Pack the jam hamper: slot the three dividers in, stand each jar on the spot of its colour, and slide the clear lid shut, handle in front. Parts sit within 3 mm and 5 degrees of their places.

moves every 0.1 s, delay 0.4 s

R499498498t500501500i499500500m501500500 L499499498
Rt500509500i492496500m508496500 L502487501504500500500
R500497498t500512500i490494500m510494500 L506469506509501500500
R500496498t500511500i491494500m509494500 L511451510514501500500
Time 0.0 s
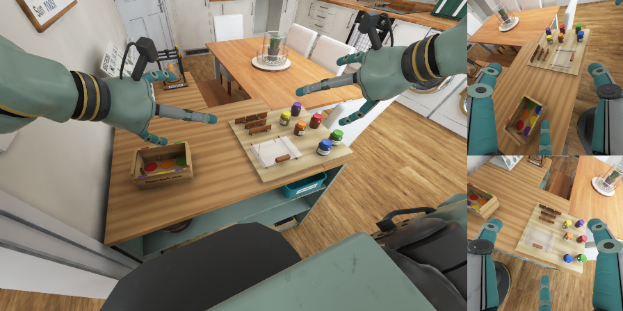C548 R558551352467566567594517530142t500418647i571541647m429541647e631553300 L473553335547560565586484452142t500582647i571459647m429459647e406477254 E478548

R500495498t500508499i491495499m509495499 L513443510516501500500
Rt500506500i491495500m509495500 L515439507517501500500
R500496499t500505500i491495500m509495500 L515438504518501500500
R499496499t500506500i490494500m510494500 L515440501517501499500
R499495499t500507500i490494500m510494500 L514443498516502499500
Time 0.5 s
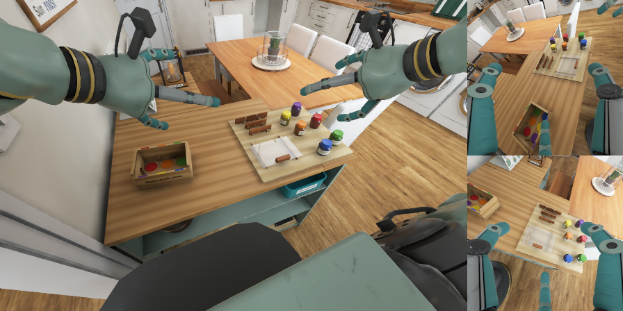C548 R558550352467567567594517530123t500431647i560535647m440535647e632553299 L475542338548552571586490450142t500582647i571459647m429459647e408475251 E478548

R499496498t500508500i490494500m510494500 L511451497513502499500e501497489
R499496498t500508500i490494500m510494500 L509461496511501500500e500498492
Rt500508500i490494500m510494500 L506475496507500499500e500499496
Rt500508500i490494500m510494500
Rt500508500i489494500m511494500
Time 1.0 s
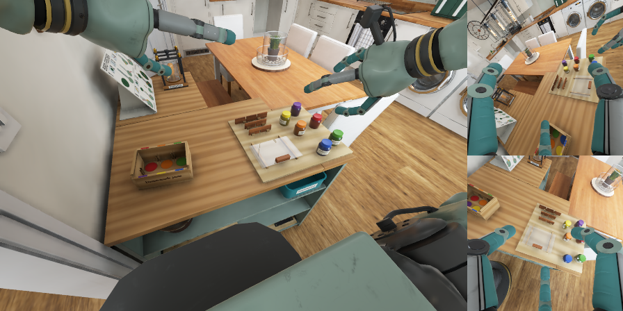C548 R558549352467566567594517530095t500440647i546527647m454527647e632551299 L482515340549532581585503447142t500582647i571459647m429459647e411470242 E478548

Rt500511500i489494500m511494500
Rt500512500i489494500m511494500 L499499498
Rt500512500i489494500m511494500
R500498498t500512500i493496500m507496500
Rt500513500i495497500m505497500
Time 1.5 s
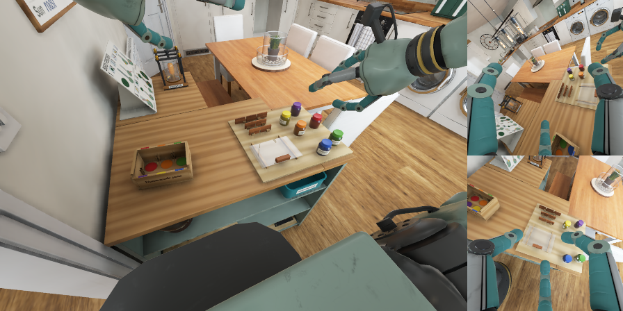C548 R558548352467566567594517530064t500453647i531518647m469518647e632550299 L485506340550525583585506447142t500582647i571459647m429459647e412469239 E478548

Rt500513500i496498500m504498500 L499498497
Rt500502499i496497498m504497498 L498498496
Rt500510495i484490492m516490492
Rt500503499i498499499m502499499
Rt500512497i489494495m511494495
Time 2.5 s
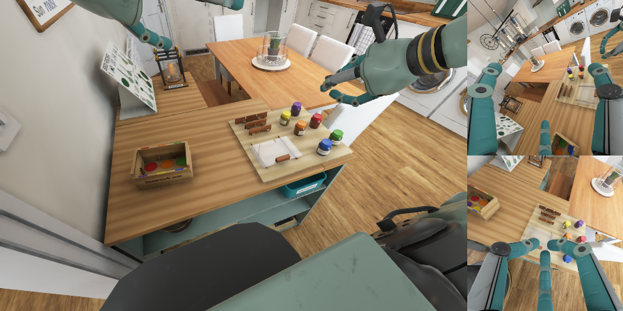C548 R558548352467566567594517530009t500483644i509505643m491505643e632550299 L484506339550525583585506447142t500582647i571459647m429459647e411469239 E478548

R499473498e500474500 L499473498e501476501
R500468498e500469499 L499469498e503473499
R500470498i501500500m499500500e500471499 L499471498e502474500
R500471499e500473500 L499472498e501475501
R499474499e500476500 L499474498e500475502
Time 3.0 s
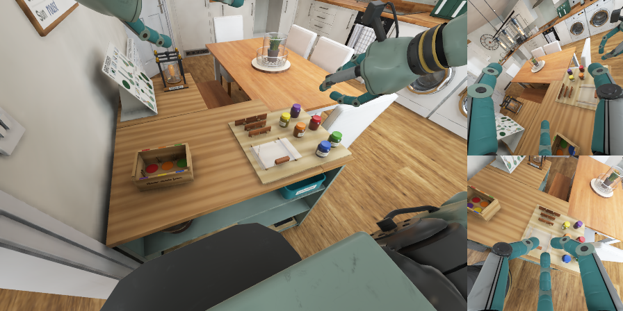C548 R558548352467566567594517530023t500480646i516510646m484510646e632551299 L484505339550525583585506447142t500582647i571459647m429459647e412470238 E478548

R499474499e500476500 L499474499e500475502
R499475498e500477500 L499475499e500476503
R499475498e500477500 L499476498e499476503
R499476498e500478501 L499476498e499476504
R499480498e499482501 L499480498e497477506
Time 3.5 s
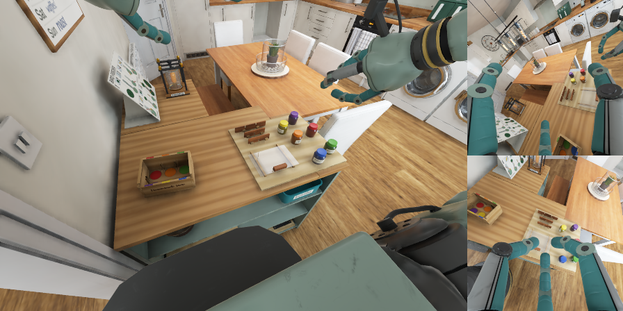C548 R558546352467566567594517530024t500480647i517510646m483510646e632549299 L484504339550525583585506447142t500582647i571459647m429459647e412469237 E478548

R499487498e499490502 L499487498e497485507
Re500498502
hold
hold
hold
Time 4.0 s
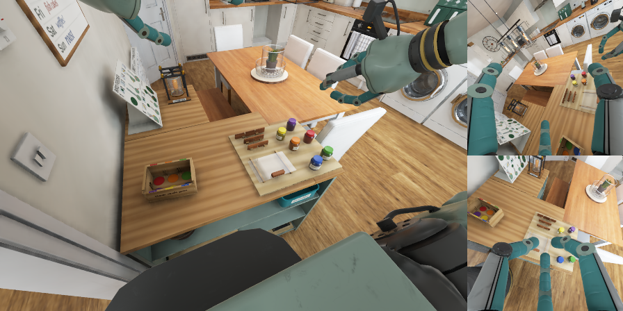C548 R558547352467566567594517530024t500480647i517510646m483510646e632550299 L484505339550525583585506447142t500582647i571459647m429459647e412469238 E478548

hold
hold
hold
R498498498500500501500
R495500498499499502500
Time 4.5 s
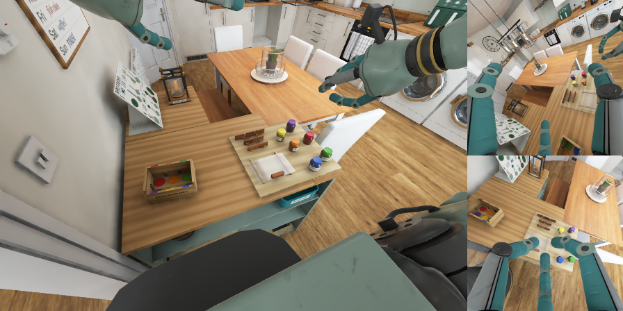C548 R558548352467566567594517530024t500480647i517510646m483510646e632551299 L484506339550525583585506447142t500582647i571459647m429459647e411469239 E478548

R492501497497499504500
R488502497496498505500
R485503496494498507500
R482504494493497509500
R479505493491497512500
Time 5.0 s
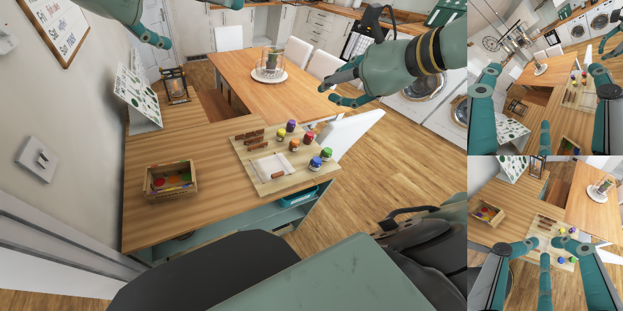C548 R556549351465567566593520530024t500480647i517510646m483510646e631551299 L484506339550525583585506447142t500582647i571459647m429459647e411469239 E478548

R476504492489497514500
R473504490487497516500
R470504488484498518500
R468502487482498520500
R467500486479499522500
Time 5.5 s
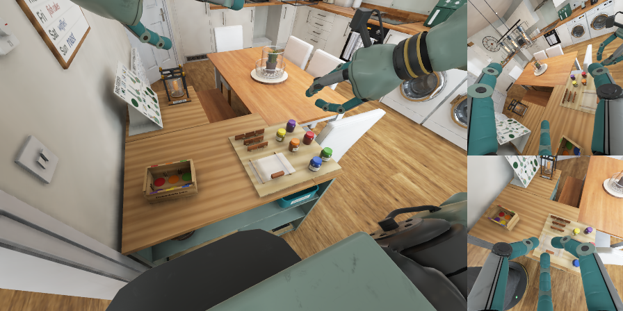C548 R549551350454568557589535530024t500480647i517510646m483510646e631550300 L484506339550525583585506447142t500582647i571459647m429459647e411469239 E478548

R467497485476500525500
R467494485472502527500e499504504
R467490486469503528500e498504504 Le499500504
R469486489466505529500e499501502
R472482493463507530500e499502502 Le501502501
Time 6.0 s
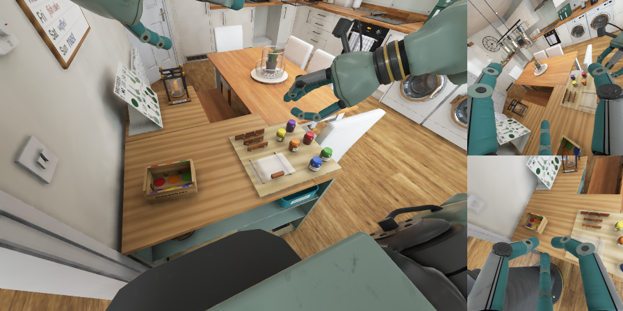C548 R535553345433563538573566518024t500480647i517510646m483510646e631549300 L484506339550525583585506447142t500582647i571459647m429459647e411469239 E478548

R476479499460509530500e500502503
R480475505458511531500e499502502 Le501500501
R485475514455513532500e500503502
R491478523453515532500e500504501
R498480533451517532500e500504501
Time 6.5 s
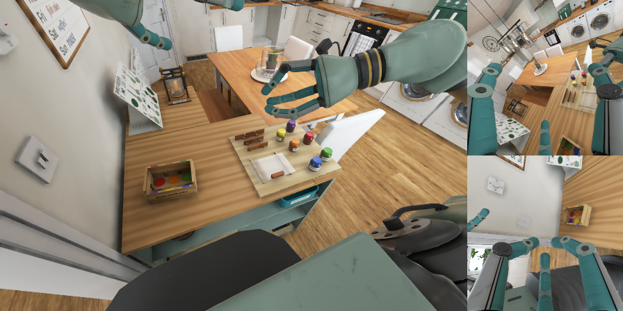C548 R520547340410541516535589472024t500480647i517510646m483510646e631550301 L484506339550525583585506447142t500582647i571459647m429459647e411469239 E478548

R504485542451518532500e500501501 Le500500503
R511493549450520532500e500503501
R519502555450523532500
R527512559450525531500
R535523559452526530500
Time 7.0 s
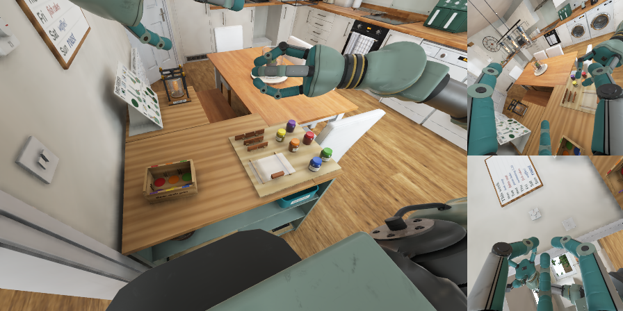C548 R515537350402505521484550415024t500480647i517510646m483510646e631550301 L484506339550525583585506447142t500582647i571459647m429459647e411469239 E478548

R541533557454527529500
R547544553456529528500
R552552546458531526500
R555558538461532524500
R558562528464533522500
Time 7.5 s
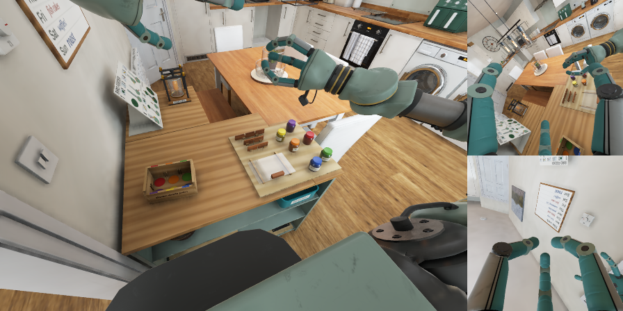C548 R527541377420490559448464423024t500480647i517510646m483510646e631551301 L484506339550525583585506447142t500582647i571459647m429459647e411469239 E478548

R559564519467533520500
R559564509470533517500
R557562501473532514500
R555559494476531511500e500504500
R552554488479529509500e501508499 Le501500501
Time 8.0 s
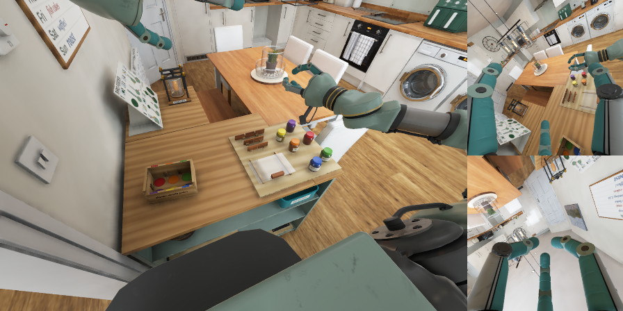C548 R552567397458512590452413489024t500480647i517510646m483510646e631551300 L484506339550525583585506447142t500582647i571459647m429459647e411469239 E478548

R548549484482528507500
R546544480483527506500
R546545476484527505500
R539537477487523503500
R530527480490518501500
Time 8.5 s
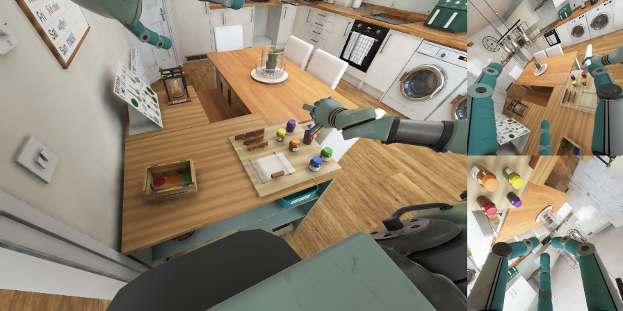C548 R579595397497544590480412542024t500480647i517510646m483510646e632550299 L484506339550525583585506447142t500582647i571459647m429459647e411469238 E478548

R523520482491514500500
R518514484493511500500
R513509488496508500500
R508505492498506500500
R503502495
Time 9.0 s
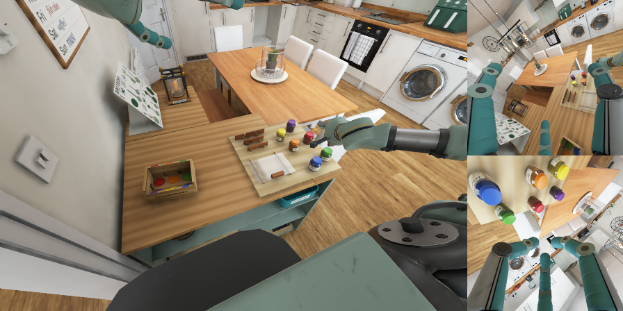C548 R596612388522560577501421561024t500480647i517510646m483510646e632551299 L484506339550525583585506447142t500582647i571459647m429459647e411469238 E478548

hold
hold
hold
hold
hold
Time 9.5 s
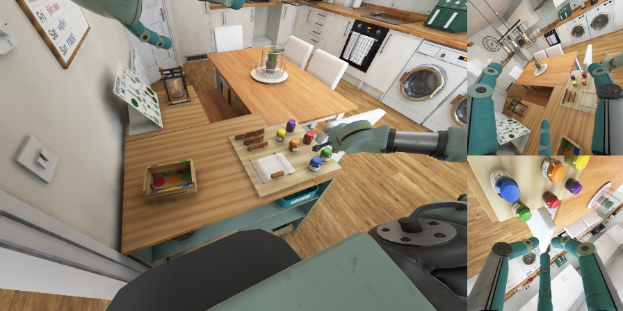C548 R601616384529564571508424565024t500480647i517510646m483510646e632551299 L484506339550525583585506447142t500582647i571459647m429459647e411469238 E478548

R499496498
hold
hold
R499498498
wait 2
B500499503
B501495513
B502488527
B504482542
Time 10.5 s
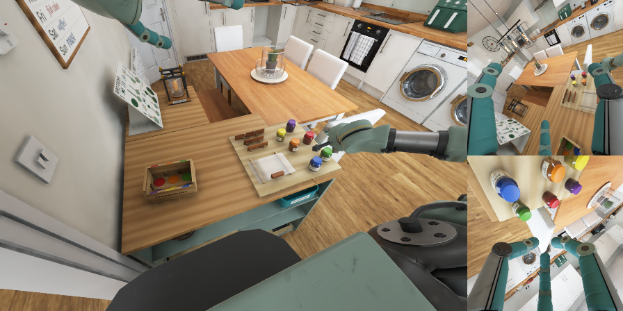C548 R600615384529564571508424565024t500480647i517510646m483510646e632551299 L484506339550525583585506447142t500582647i571459647m429459647e411469238 E478548

B505477554
B506474563
B507471570
B508469575
B508469576
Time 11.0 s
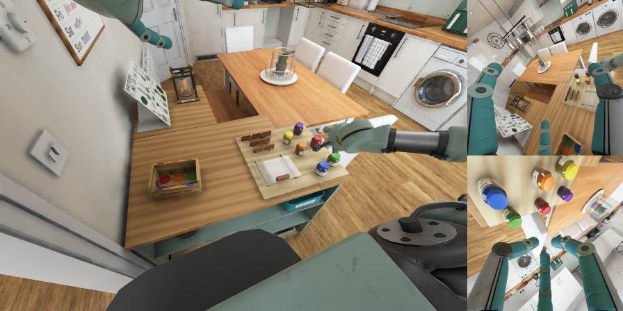C548 R601615384530564571508424565024t500480647i517510646m483510646e633551300 L484506339550525583585506447142t500582647i571459647m429459647e413469240 E478548

B507470574
B507472568
B506475560
B505479550
B503484538
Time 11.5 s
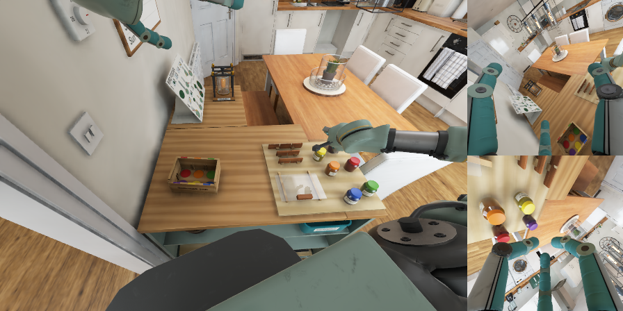C548 R600616384529564571508424565024t500480647i517510646m483510646e631551299 L484506339550525583585506447142t500582647i571459647m429459647e411469239 E478548

B502490523
B501496509
L498498496
hold
hold
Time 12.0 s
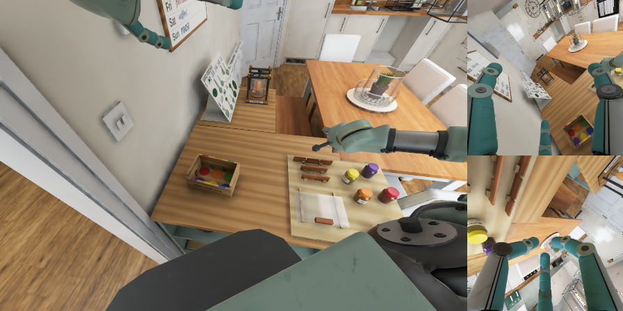C548 R600616383529564571508425565024t500480647i517510646m483510646e631551298 L484506339550525583585506447142t500582647i571459647m429459647e410469238 E478548

hold
hold
hold
hold
hold
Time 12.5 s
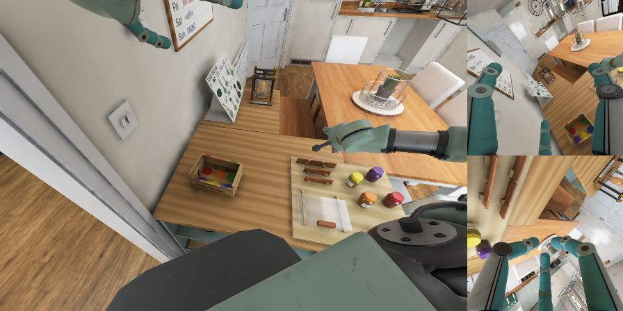C548 R600615384530564571508424565024t500480647i517510646m483510646e632551299 L484506339550525583585506447142t500582647i571459647m429459647e412469238 E478548

hold
E490502
E465508
E435515
E414520
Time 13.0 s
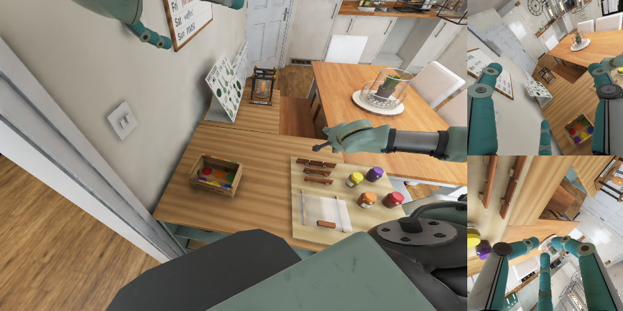C548 R600616384529564571508425565024t500480647i517510646m483510646e632551298 L484506339550525583585506447142t500582647i571459647m429459647e411469238 E478548

E414521
L500499498 E436515
R500498498
hold
hold
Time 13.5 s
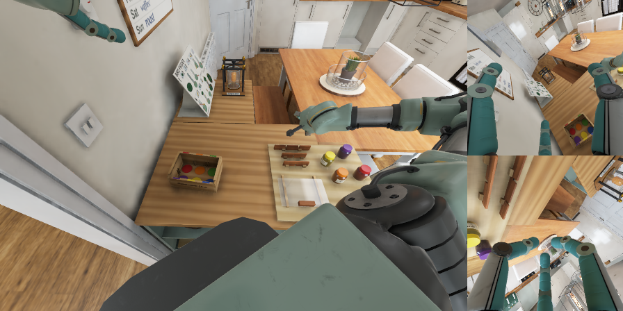C551 R568615402514564575494424565024t500480647i517510646m483510646e616550325 L463505334532525591594506466142t500582647i571459647m429459647e413468220 E466551

hold
hold
hold
R500499499496500500500
R499500501492500500500
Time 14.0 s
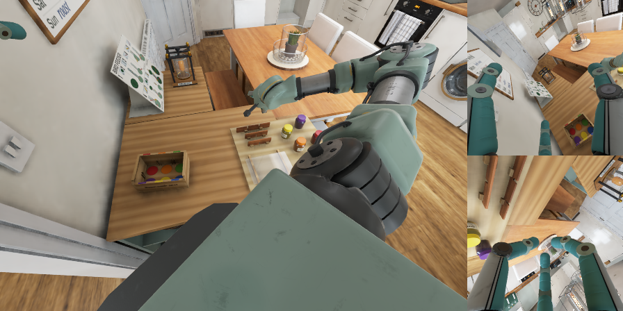C554 R530614413497564577480424562024t500480647i517510646m483510646e594550349 L443505324511525596599506487142t500582647i571459647m429459647e419467202 E453554

R499501503487500499500
R498502504483500499500
R498504504481499499500
R498506504480499499500
R498511504480499499500
R497516504480500499500
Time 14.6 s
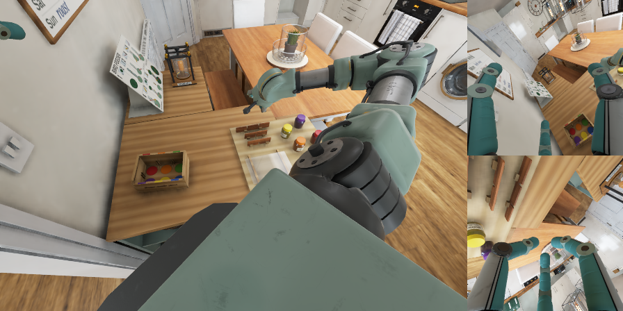C554 R529616414498574567480434572024t500480647i517510646m483510646e593550350 L443504324511525596599506487142t500582647i571459647m429459647e419467203 E453554

R497524504480500499500
R497529505480500499500
R498533505480500499500
R498534505481500499500
R498535504481499499500
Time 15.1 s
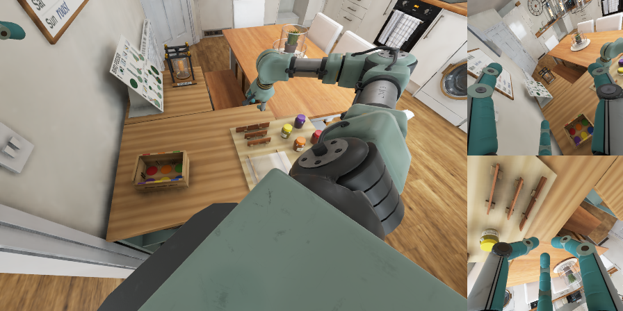C554 R528621416498590543478458588024t500480647i517510646m483510646e589555353 L443504324511525596599506487142t500582647i571459647m429459647e419467202 E453554

R498535503482499499500
R498531502485499499500
R499523501489500499500
R500512500
hold
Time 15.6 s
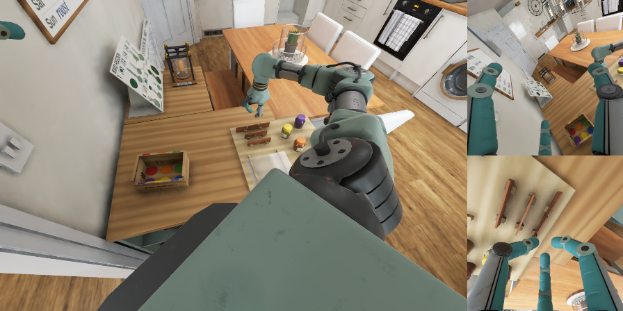C554 R527638418499599513477487597024t500480647i517510646m483510646e577567358 L443505324511525596599506487142t500582647i571459647m429459647e419467202 E453554

hold
hold
R500498498
R500499499
R499505500
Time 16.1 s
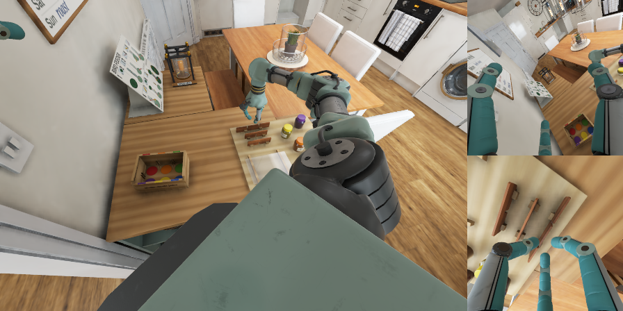C554 R527646418500600500477500597024t500480647i517510646m483510646e567574361 L443505324511525596599506487142t500582647i571459647m429459647e419467202 E453554

R499512501
R500517500
R500518500
R501517499
R500517498t500504500i497498500m503498500
R500513498t500505500i496498500m504498500
